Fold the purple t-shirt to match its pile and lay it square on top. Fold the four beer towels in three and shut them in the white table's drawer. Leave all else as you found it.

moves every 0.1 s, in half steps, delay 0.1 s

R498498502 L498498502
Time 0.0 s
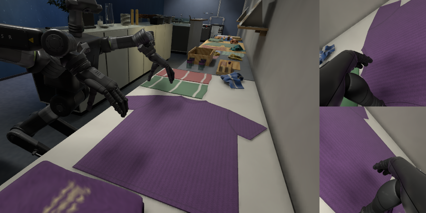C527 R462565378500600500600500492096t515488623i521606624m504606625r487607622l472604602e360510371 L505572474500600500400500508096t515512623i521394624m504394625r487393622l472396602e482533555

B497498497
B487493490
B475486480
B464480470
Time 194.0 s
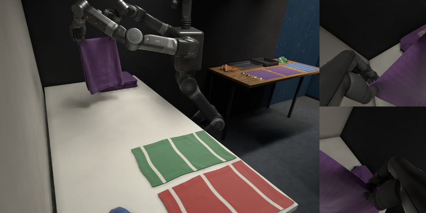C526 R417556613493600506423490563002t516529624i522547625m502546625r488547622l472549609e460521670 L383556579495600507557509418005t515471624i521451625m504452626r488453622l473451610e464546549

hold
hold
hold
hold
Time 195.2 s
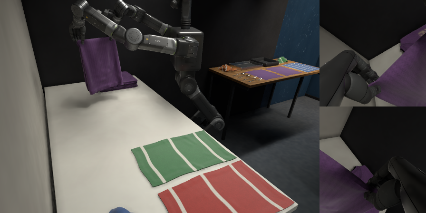C526 R417556613493600506423490563002t516529624i522547625m502546625r488547622l472549609e460521670 L383556579495600507557509418005t515471624i521451625m504452626r488453622l473451610e464546549

hold
hold
hold
R500498503 L503498503
R495498507500498500500e504492505 L501498504501498502500
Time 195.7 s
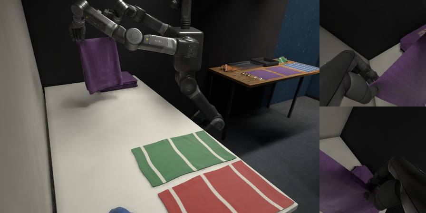C526 R417556613493600506423490563002t516529624i522547625m502546625r488547622l472549609e460521670 L383556579495600507557509418005t515471624i521451625m504452626r488453622l473451610e464546549

R492498509501496502500e508486509 L498496504501496502500
R491496514501494502500e508486512 L498496504501494502500
R488496516501494502500e506488513 L497496505501492502500
R482496519501492502500e504490517 L495498507503490503500
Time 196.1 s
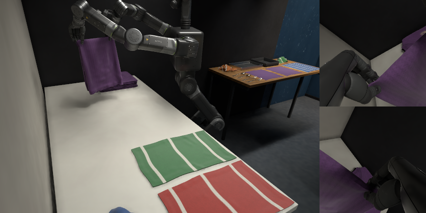C526 R415556615492599506421490561002t516529624i522547625m502546625r488547622l472549609e461519672 L382556579494599508559510420005t514471624i521451625m504452626r488453622l473451610e464547549

R476496521501490504500e506488519 L492496509503490503500
R473496524501490504500e504492523 L492496509503488503500
R471496528501488504500e501498526 L491496511504488502500
R470496529504486505500 L489496512505486503500
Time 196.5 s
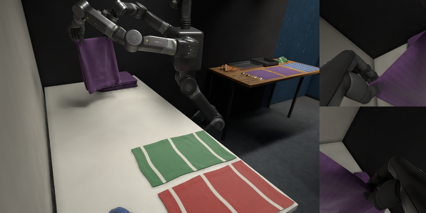C526 R409556618489599507418487555002t516529624i522547625m502546625r488547622l472549609e462517676 L380556581492599509565512425005t514471624i521451625m504451626r488453622l473451610e464549549

R467496529504486505500 L489496512504484505500
R465496527502486506500 L489496512504484505500
R464498529502486506500 L489496512505484506500
R465498530502486506500 L491498514504486505500
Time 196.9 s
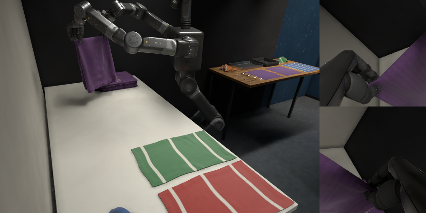C526 R402555624486599508413484547002t517530624i522547625m502546625r488547622l472549609e462518682 L377555583488599511572517432005t513471624i521451625m503451627r488453622l473451610e464551549

R465496527502486506500 L491496514504486505500
R465494527502486506500 L492494515504484505500
R465496527501486507500 L492496515502484506500
R465496527501486507500 L492498515502484506500
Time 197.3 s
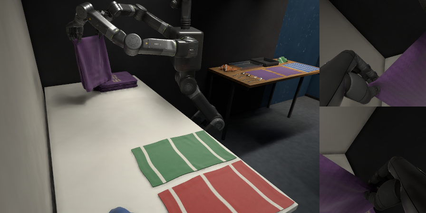C526 R393555630481598508409479537002t517530624i522548625m502546625r488547622l472549609e461520688 L374555586484598513578521441005t513471624i522451625m503451627r488453622l473451610e463554549

R465496527502486506500 L493496517504484505500
R465496527502486506500 L493496517504484505500
R465496527501486507500 L493496517502484506500
R464496526501486507500 L492496518502484506500
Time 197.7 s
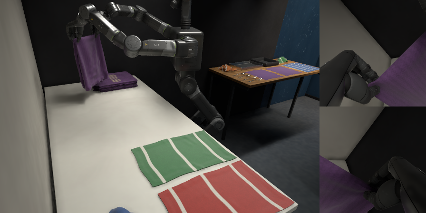C526 R385555635476597507407475527002t517530624i522548625m502546625r488547622l472549609e461522693 L372555589479597513584525451005t512471624i522451625m503451627r488453622l473451610e463556549

R464496526501486507500 L493496519502484506500
R464496526501486507500 L494496521502484506500t507464485
R465496527501486507500 L496496520504484507500
R464496526501486507500 L496496520504484507500
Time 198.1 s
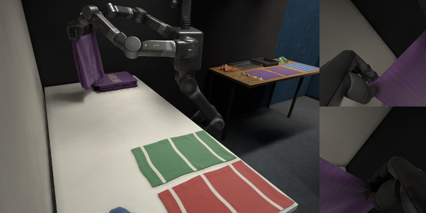C526 R377555640471596505406471518002t517530624i522548625m502546625r488547622l472549609e461525698 L369555593473596512588529462004t512471624i522451625m503451627r488452622l473451610e463558551

R464498526501484507500 L494498521502484506500
R466498524501484507500 L496498522501484507500
R465498527501486507500 L497498524501484507500
R465498527499486508500 L497498524502482506500
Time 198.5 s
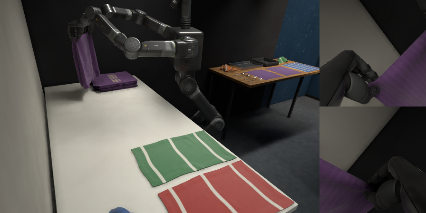C526 R369554645466594503406466507002t518530624i522548625m502546625r488547622l472549609e461529702 L367554598468594510590534473004t511470624i522451625m503450627r488452622l473451610e462560554

R466498524499484508500 L497498524502482506500
R464496526499484508500 L497496527501482507500
R466498524500484506500 L498496528501482507500
R466496524498484507500 L501496528502482509500
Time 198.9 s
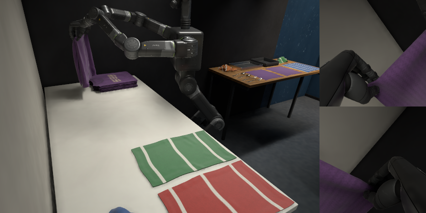C526 R360555651462592499408462497002t518530624i522548625m502546625r488547622l472549609e460533705 L366555603463592506591538484004t511470624i522451625m503450627r488452622l473451610e462560558

R468496525499484508500 L501498528501484507500
R468496525499484508500 L501498531501484507500e500488524
R468498525499484508500 L501496531499482508500e498474523
R470498523498484507500 L501498528499482508500t509464485e500474521
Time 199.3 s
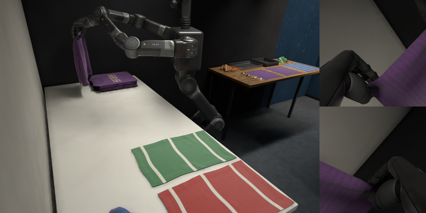C526 R353554656458590493411457486002t518531624i522548625m502546625r488547622l472549609e459537706 L365554610457590502590543496004t510470624i522451625m503450627r488452622l473451610e461559563

R473496521498486507500 L501498528500484506500e502476530
R478498517498488507500 L502498527501486504500e502480533
R481496514500488506500 L504496523500488506500e502484530
R483498514500490506500 L504498520500488506500e504484526
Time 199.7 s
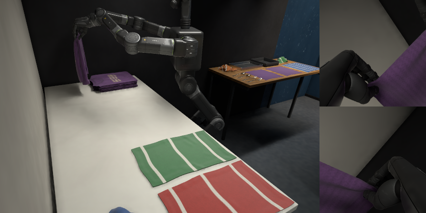C526 R346554661455588488415453478002t519531624i522549625m502546626r488547622l472549609e458540706 L364554616453588497588547506004t509470624i522451625m503450627r488452622l473451610e462554569

R488496510498492504500 L503496516501490504500
R491498508500494503500 L505496512500492503500
R494496505500494503500 L505496509498494501500e504488520
R497496503500496503500 L505496506e503486513
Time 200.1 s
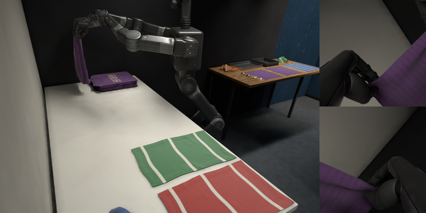C526 R342555663454587484417451473002t519531624i522549625m502546626r488547622l472549609e457543703 L364555620451587493586550513004t509470624i522451625m503450627r488452622l473451610e462552573

L504496502501498502500e501488507
L504498499
hold
hold
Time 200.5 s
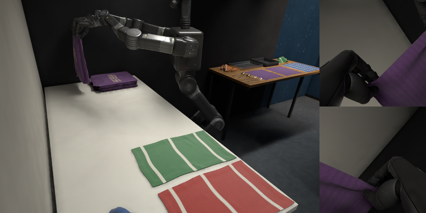C526 R341555664453587483418450471002t519531624i522549625m502546625r488547622l472549609e456544702 L364554621450586492585550514004t509470624i522451625m503450627r488452622l473451610e462550575

hold
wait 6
R504498499 L503498497
R504502499 L503502497
R504508499 L503508497
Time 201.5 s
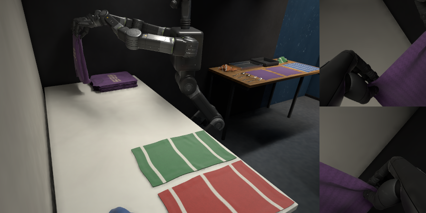C526 R341555664453587483418450471002t519531624i522549625m502546625r488547622l472549609e456544703 L364555621451587492585550514004t509470624i522451625m503450627r488452622l473451610e462550575

R504514499 L505514496e497502497
R504520499 L506522498e498498491
R504526499 L506526498500500500500e499502490
R507530499 L506530498e499502490
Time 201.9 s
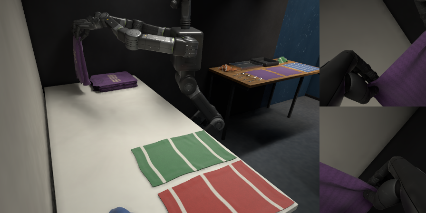C526 R342559664453587483418450471002t519531624i522549625m502546625r488547622l472549609e456546704 L364559622451587492585550514004t509470624i522451625m503450627r488452622l473451610e462551573

R508528501 L507528499e499498490
R510528502 L509528498e499498490
R510522502501500502500 L510522499e499498493
R511520501e505506512 L510520499e499498496
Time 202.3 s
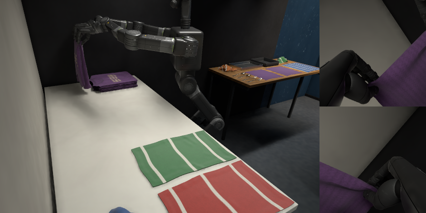C526 R342565665453587483418450471002t519531624i522549625m502546625r488547622l472549609e457548707 L365565622451587492585550514004t509470624i522451625m503450627r488452622l473451610e462551570

R511516501 L511516501e499500498
R513506502 L511508501e498496501
R517508504 L515508503e498496501
R519504507 L520504504e499500498
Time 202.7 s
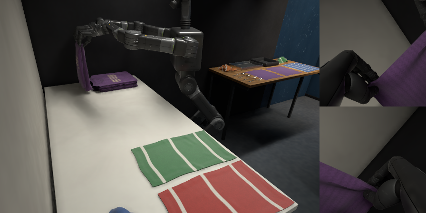C526 R344569665453587484418450471002t519531624i522549625m502546625r488547622l472549609e458549710 L366569623451587492585550514004t509470624i522451625m503450627r488452622l473451610e462550569

R523504509 L524504506
R526502512 L526504509
R530500511 L529500512
R532500512 L532500512
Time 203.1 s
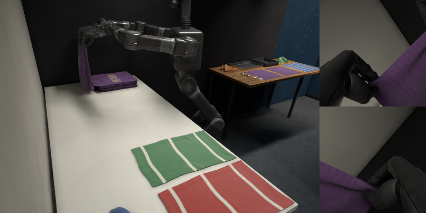C526 R348570668453586484418450471002t519531624i522549625m502546625r488547622l472549609e461550716 L371570625451587492585550514004t509470624i522451625m503450627r488452622l473451610e462550567

R533500514 L535500512
R536498514 L535502512
R536500514 L535502512
R534500515 L535500512
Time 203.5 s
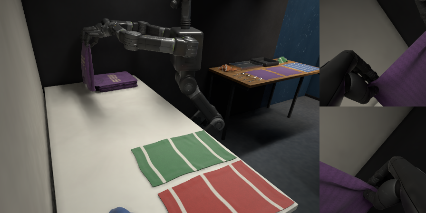C526 R355571671453586484418450471002t519531624i522549625m502546625r488547622l472549609e465550723 L377571628451587492585550514004t509470624i522451625m503450627r488452622l473451610e462551566

R533502514 L533500514
R532502512 L532502512e500498506
R529504512 L530504511e500496506
R528504510 L528506508
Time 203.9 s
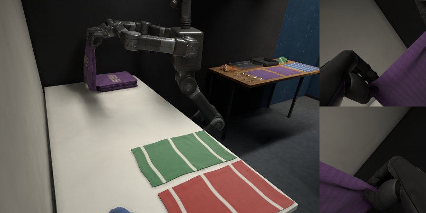C526 R361572674452586483419450471002t519531624i522549625m502546625r488547622l472549609e470551729 L383572632451587492585550514004t509470624i522451625m503450627r488452622l473451610e462551566

R525506510 L526506509
R525508510 L525508507
R525510510 L525508510
R525510510e519502518 L525510510
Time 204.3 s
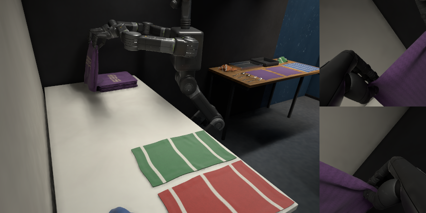C526 R366574677453586483419450471002t519531624i522549625m502546625r488547622l472549609e474552734 L388574634451587492585550514004t509470624i522451625m503450627r488452622l473451610e462552566

R523510509e516500515 L526512509
R523512509 L525514507
R525514507498500501500 L525516507
R523514509 L523514509500500503500
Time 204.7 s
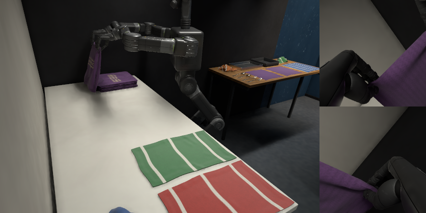C526 R370577679453586483419450471002t519531624i522549625m502546625r488547622l472549609e478553737 L393577636451587492585550514004t509470624i522451625m503450627r488452622l473451610e462553567

R523516509 L523516509
R522516510501500502500 L523516509
R522518507 L523518509
R522518507 L522518507
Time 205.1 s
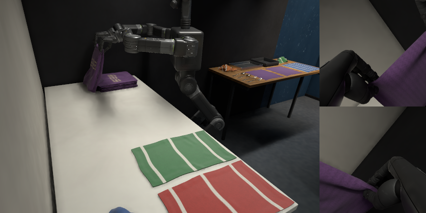C526 R375581681452586483419449471002t519531624i522549625m502546626r488547622l472549609e482555741 L397581639450586492585551514004t509470624i522451625m503450627r488452622l473451610e462555568

R522518507498500501500 L522520504e499504511
R521520509 L522520507498500501500
R521522509 L522520507
R521522509501500502500 L522522507e501526507
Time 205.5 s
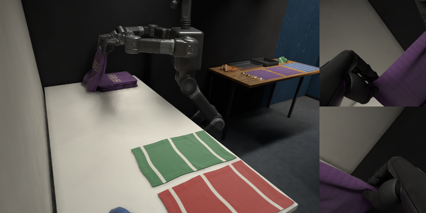C526 R379586683451585483419448472002t519531624i522549625m502546626r488547622l472549609e485558744 L401586641449586491585552514004t509470624i522451625m503450627r488452622l473451610e462557569

R521524509 L521524506501500502500
R519522507500500503500 L521524506
R517520504 L518520506500500503500
R514516504 L517516504
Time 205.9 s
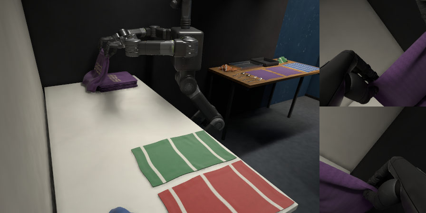C526 R382591685450585483420447472002t519531624i522549625m502546626r488547622l472549609e489560746 L405591643448585491584552514004t509470624i522451625m503450627r488452622l473451610e462562571

R511512504 L511512501
R510508502 L507508499
R506504500 L506504498
hold
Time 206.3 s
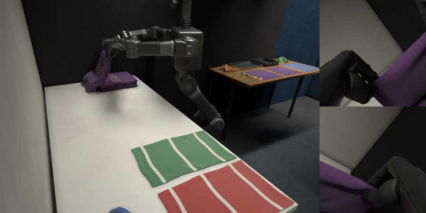C526 R384594686450585483420447472002t519531624i522549625m502546626r488547622l472549609e491561748 L406594643448585491584553514004t509470624i522451625m503450627r488452622l473451610e462564571

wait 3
L502496499
R499496496 L499496498 B499500500
R495496497 L495496497 B497500499
R490496495 L493496495 B495500499
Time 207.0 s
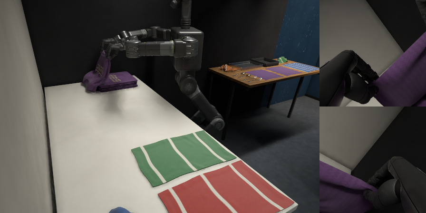C526 R384594686450585483420447472002t519531624i522549625m502546626r488547622l472549609e491562747 L406594643448585491584553514004t509470624i522451625m503450627r488452622l473451610e462564572

R489496496 L490496495 B493501499
R485496495 L486496493 B491501499
R479496494500498500500 L481498493 B489501498
R476496494 L478498493501498502500 B488500498
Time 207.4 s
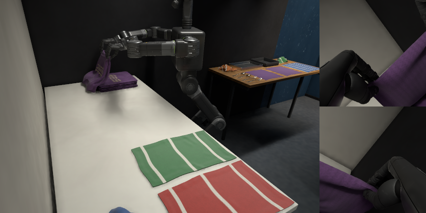C526 R384594686450585483420447472002t519531624i522549625m502546626r488547622l472549609e492561746 L406594643448585491584553513004t509470624i522451625m503450627r488452622l473451610e465564572

R473498494 L476496494 B487501498
R471498494 L473496494 B486501498
R469496492501500502500e473490481 L472496492 B486501498
R468496491 L469496492500498500500e501494507 B485501498
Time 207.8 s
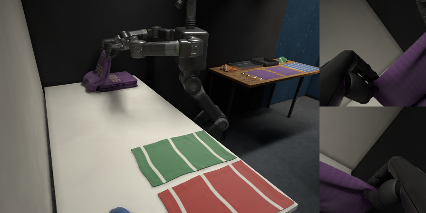C526 R384594686450585482420447472002t519531624i522549625m502546626r488547622l472549609e494561744 L406594644448585491584553514004t509470624i522451625m503450627r488452622l473451610e470564573

R467496492501498502500 L467496492e501492510 B484501498
R468496493 L469496492 B484501497
R468496493 L471498494 B484501497
R467498492 L469498492 B484501498
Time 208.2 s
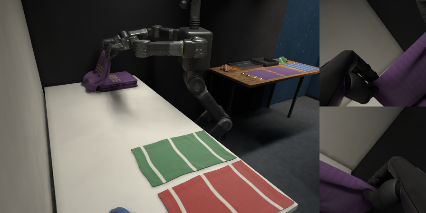C526 R384594686450585482420447471002t519531624i522549625m502546626r488547622l472549609e496559740 L406594643448585491584553514004t509470624i522451625m503450627r488452622l473451610e477563575

R468496491 L469498492 B485501498
R469496492500498500500 L471496491501498502500 B486501498
R473498494 L473496494 B487501498
R475496495 L476498494 B488501498
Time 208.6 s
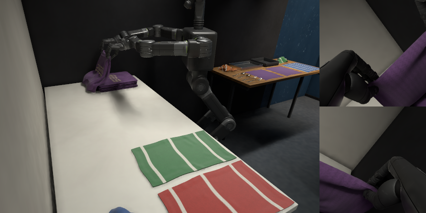C526 R384594686450585482420447471002t519531624i522549625m502546626r488547622l472549609e498557735 L406594643448585491584553514004t509470624i522451625m503450627r488452622l473451610e483564577

R478498496 L479498494 B489501498
R481496493 L483496496 B490500498
R485496495 L485496495 B492500499
R490496495 L489496496 B494500499
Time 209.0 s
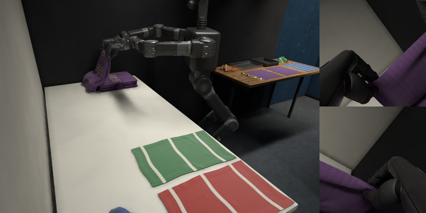C526 R384594687450585482420447472002t519531624i522549625m502546626r488547622l472549609e499556731 L406594644448585491584553514004t509470624i522451625m503450627r488452622l473451610e488564579

R492498497 L493498495 B495501499
R496498495 L497498497
hold
hold
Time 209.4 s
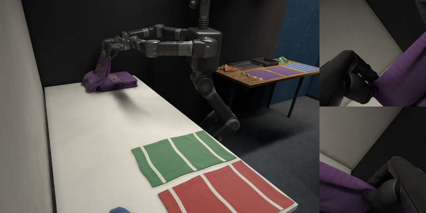C526 R384594687450585483420447472002t519531624i522549625m502546626r488547622l472549609e500556729 L407594644448585491584553513004t509470624i522451625m503450627r488452622l473451610e490564580

hold
hold
L505496496
hold
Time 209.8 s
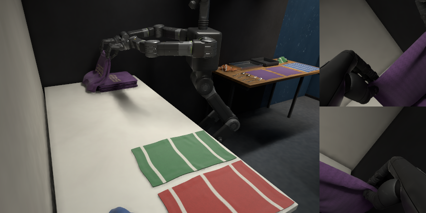C526 R384594687450585483420447472002t519531624i522549625m502546626r488547622l472549609e500556729 L406594644448585491584553513004t509470624i522451625m503450627r488452622l473451610e490564580

hold
hold
hold
R507500499 L506500500
R511504501 L510504502
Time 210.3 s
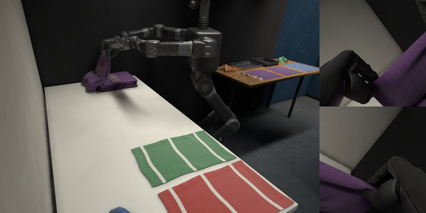C526 R384594687450585483420447472002t519531624i522549625m502546626r488547622l472549609e500556729 L406594643448585492584553513004t509470624i522451625m503450627r488452622l473451610e490564580

R515510503 L515510503
R518514503 L517514504
R522518504 L520518504
R525520507500502500500 L523522509500502500500
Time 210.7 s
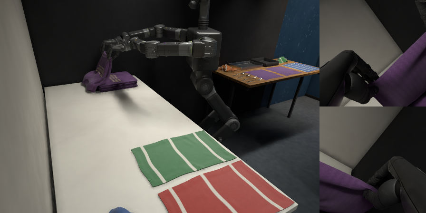C526 R386597687450585483420447472002t519531624i522549625m502546626r488547622l472549609e501557731 L408597645448585492584553513004t509470624i522451625m503450627r488452622l473451610e490566580

R525522507 L526524509
R526524509500502500500 L525522507
R525522507 L525522507
R526522509 L525524510
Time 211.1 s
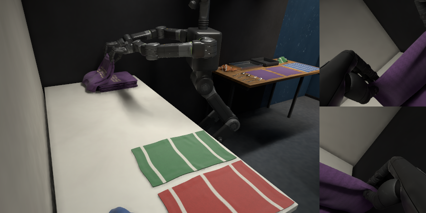C526 R390602690450585483420447473002t519531624i522549625m502546626r488547622l472549609e505561735 L413602647448585492584553512004t509470624i522451625m503450627r488452622l473451610e491569580

R527524506 L525524510
R526524509500502500500 L526522509500502500500
R525524507 L526522509
R525522507 L525524507e507530505
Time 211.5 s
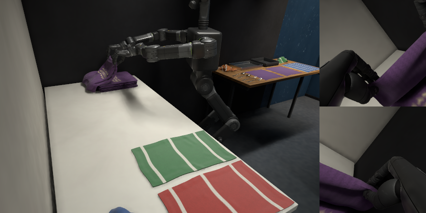C526 R395607692450585483419447473002t519531624i522549625m502546626r488547622l472549609e509566739 L417607649448585492584553512004t509470624i522451625m503450627r488452622l473451610e491572581

R525522507 L526524509e508532506
R526522509501502502500 L525524507
R525522510 L523522509501502502500
R525524510 L525522510
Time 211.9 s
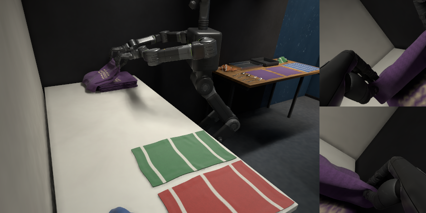C526 R400612694450585484419447474002t519531624i522549625m502546626r488547622l472549609e514571742 L422613652448585492584553512004t509470624i522451625m503450627r488452622l473451610e493578582

R523522509 L525522510e511526509
R525524507 L526524509e514534509
R526524509500502500500 L525524507500502500500e511530509
R525524507 L523522509
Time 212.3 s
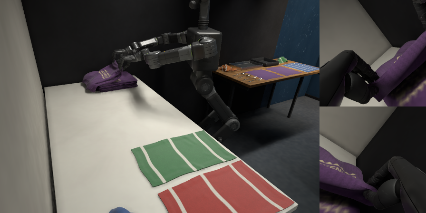C526 R405618697449585484419447474002t519531624i522549625m502546626r488547622l472549609e518575744 L427618654447585493584553511004t509470624i522451625m503450627r488452622l473451610e494583583

R525524510498502501500 L525522510
R523524512 L526524509e513528512
R525524510 L526524509500502503500e516536510
R525522507501500502500 L526524509e516532510
